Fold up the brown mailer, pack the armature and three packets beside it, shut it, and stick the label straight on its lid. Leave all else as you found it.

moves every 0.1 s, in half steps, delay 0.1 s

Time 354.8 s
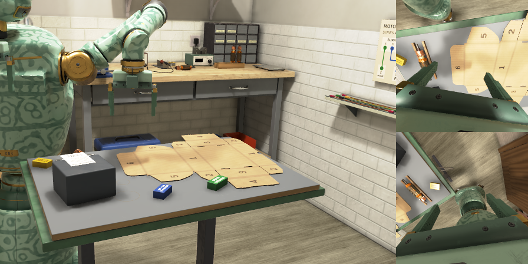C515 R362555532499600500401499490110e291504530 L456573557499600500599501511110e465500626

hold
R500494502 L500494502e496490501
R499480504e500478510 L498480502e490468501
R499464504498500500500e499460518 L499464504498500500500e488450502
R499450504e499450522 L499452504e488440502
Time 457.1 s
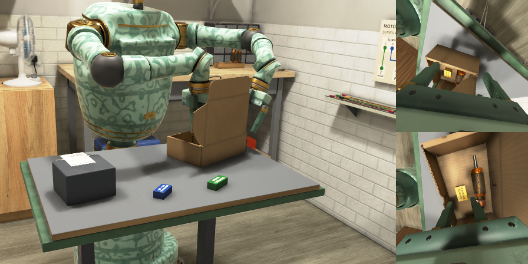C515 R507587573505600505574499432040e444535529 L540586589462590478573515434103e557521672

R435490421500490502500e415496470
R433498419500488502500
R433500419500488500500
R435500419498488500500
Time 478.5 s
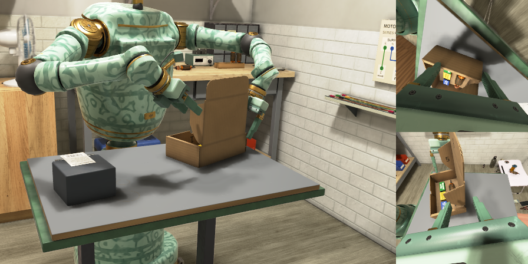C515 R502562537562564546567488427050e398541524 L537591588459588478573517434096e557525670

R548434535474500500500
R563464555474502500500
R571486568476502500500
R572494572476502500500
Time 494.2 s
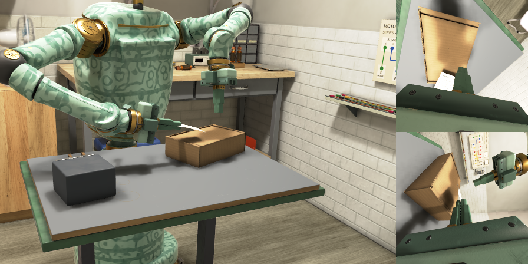C515 R493579554587517546514401510000e379537528 L522571570505597477572480434000e541499649

R550500539501470504500e589484470
R557500544499466504500e605480472
R557500544499464506500e612478479
R544506534499472504500e589480488
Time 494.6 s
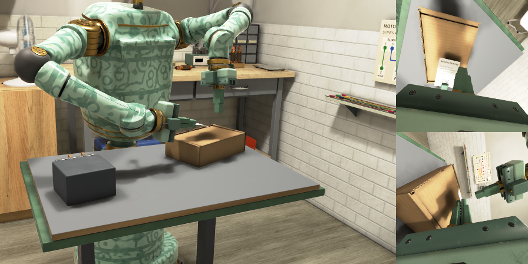C515 R504579563573519565514402513000e398534522 L522571570505597477572480434000e541498649

R520516515e554494498
R503522506500498500500e522500501
R498518502
R500512500
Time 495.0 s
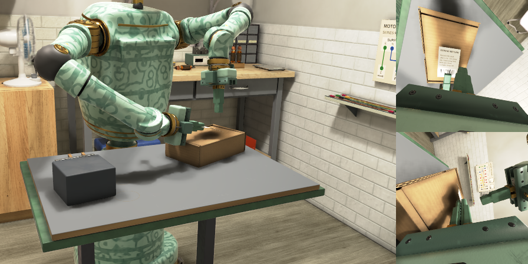C515 R508583566567520572514402514000e412532521 L522571570505597476572480434000e541498649

R500504500
hold
hold
hold
R500504500500498500500 L491526507
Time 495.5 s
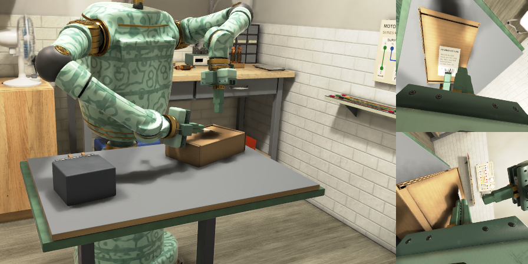C515 R509584566567520571514402514000e412532521 L522571570505597476572480434000e541498649

R500508500e514498500 L482554515500498500500
R500510502500498500500e516496500 L479566519
R500508500e508494499 L479564519500498500500
L486550514
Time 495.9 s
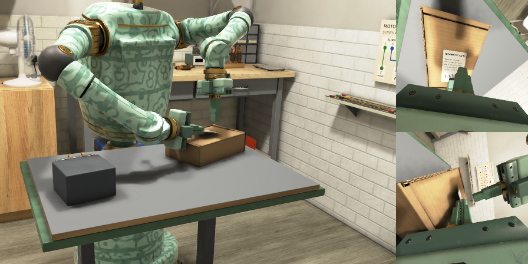C515 R509586566566520572514402514000e414532521 L519581573505597477573480434000e542502648

R498500502 L495534505
L500526502
L500522502
L500520502e495504493
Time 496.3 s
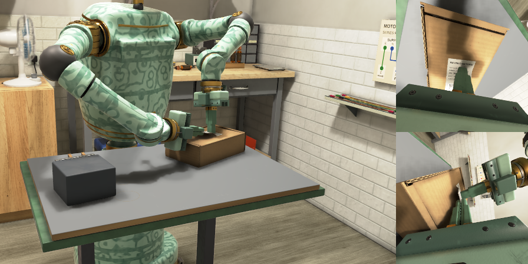C515 R509586566566520572514402515000e415532521 L517589574505597476573480435000e542507647

Le495504493
hold
hold
R500490502502500500516
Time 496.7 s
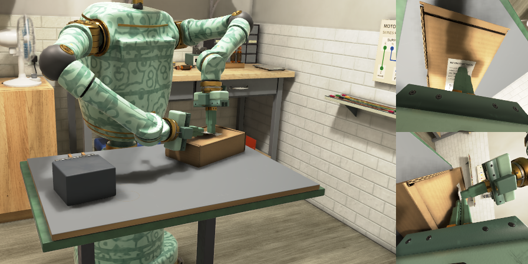C515 R508587566566521572514402515000e415532521 L517589574505597475573480435000e542506647

R500484502
R500488500
hold
hold
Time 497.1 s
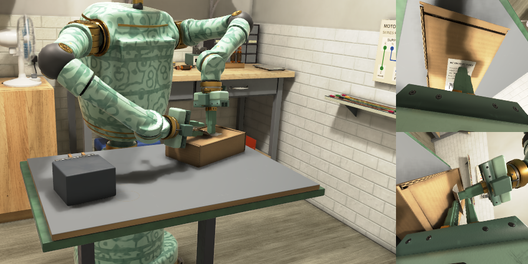C515 R508585566566520572514402515016e414531521 L517589574505597476573480435000e542506647

hold
hold
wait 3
R502500498
hold
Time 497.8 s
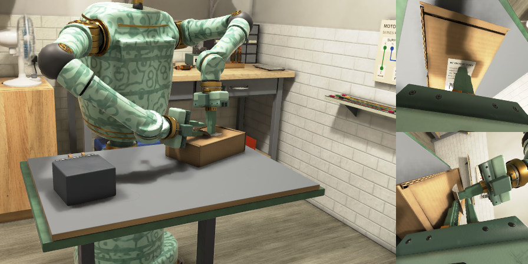C515 R508585566566520572514402515016e414531521 L517589574506597476573480435000e541506646

R502500498
hold
hold
R485498482e491480497
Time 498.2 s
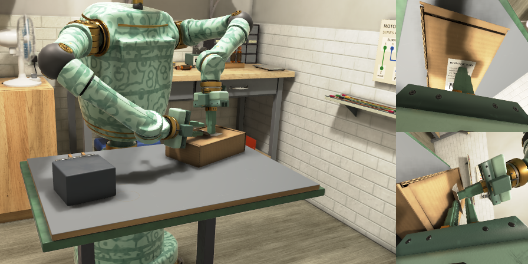C515 R508585566566520572514402515016e414531521 L517589574506597476573480435000e541506646

R466494465e481472497
R455492458
R447490459 L500514502
R437484459 L498500500
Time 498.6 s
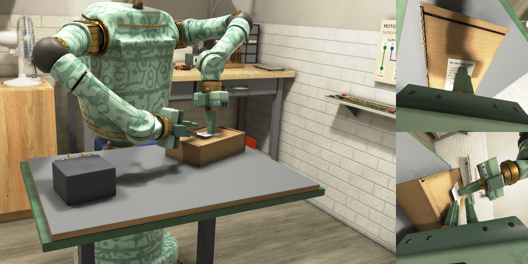C515 R502583560567520572514402515016e410527521 L517589574506597476573480435000e541506646

R427480460500498502500 L495484495
R422478463 L479480479
R420478466 L467488467
R424480465 L476504473
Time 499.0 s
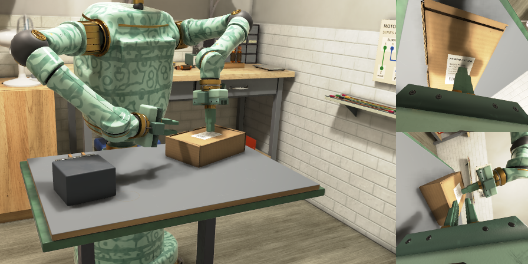C515 R485579550566520572514402515016e391522523 L514587571505597477573480435000e538505643

R435482469 L491518491
R461488484 L500522500
L500520502
L500518502
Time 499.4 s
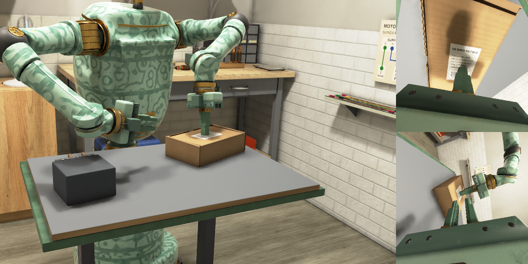C515 R473576545566520572514402515016e382522526 L512589569505597477573480435000e537507641

R502502500500500500500 L500514502
L500500500
L495484495
L481480479
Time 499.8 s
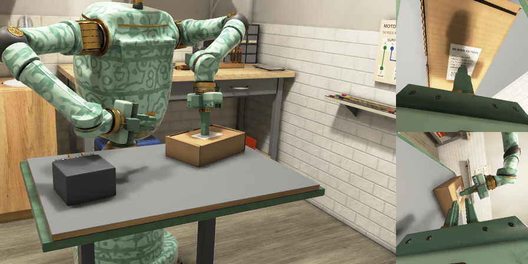C515 R473576545566520572514402515016e382522526 L512589569505597477573480435000e537507641

L467490467
L474506474
L491516491
L500520502
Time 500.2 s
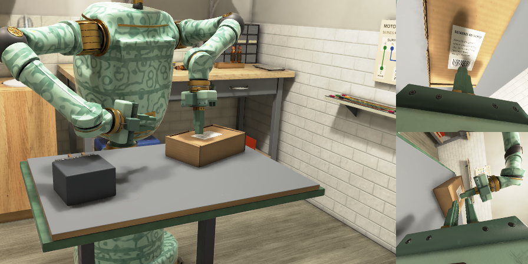C515 R473576544566520572514402515016e382522526 L507588563505597477573481434000e532508637

L500520502
hold
hold
hold
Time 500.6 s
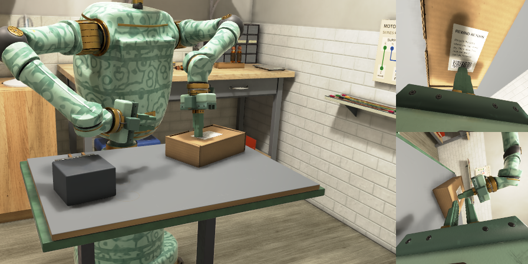C515 R473576545566520572514402515016e382522526 L507589563506597476573480435000e532509636

L500516502
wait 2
R502500498500500500540 L503480504
R502500498500500500540 L508446511500500500540e507454517
R500498500500500500539 L523428535498498500540e524440539
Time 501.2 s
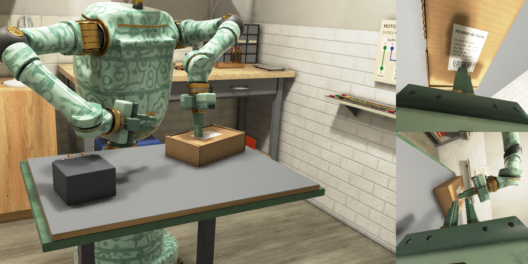C515 R474576544566520572514402515046e382523526 L507586563505597477573480435000e533505638

L536438567500500500540e544444564
L549454584500500500530
R500500502 L554466589
L554470591
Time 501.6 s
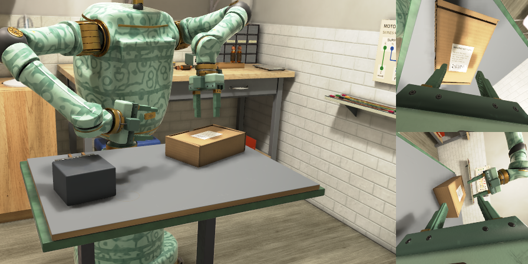C515 R473576544566520572514402515069e382523526 L514575576506597476573479435070e541496649

L555470593
L552472589
L546476578
L528486548
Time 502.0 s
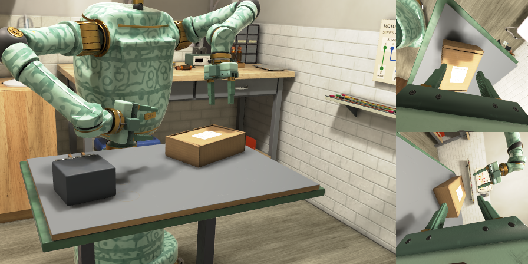C515 R473576545566520572514402515069e382523526 L526568595506597475573479435070e551491671

hold
L502498502
hold
L500500502
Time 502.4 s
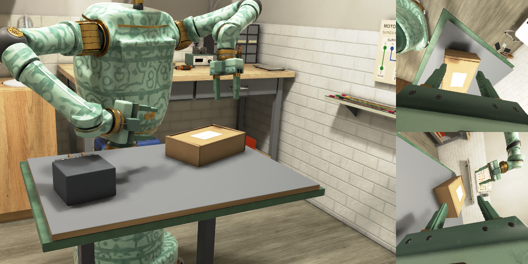C515 R473576544566520572514402515069e382523526 L529567601505597476573480435070e552491678

hold
hold
R498498502
hold
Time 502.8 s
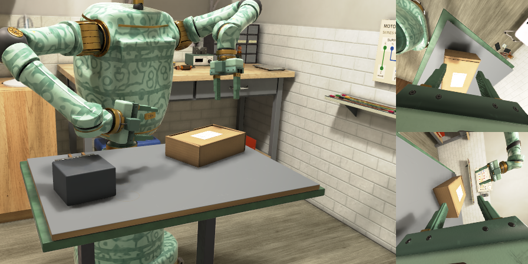C515 R473576545566520572514402515069e382523526 L530567601505597476573480435070e552491678

hold
hold
hold
hold
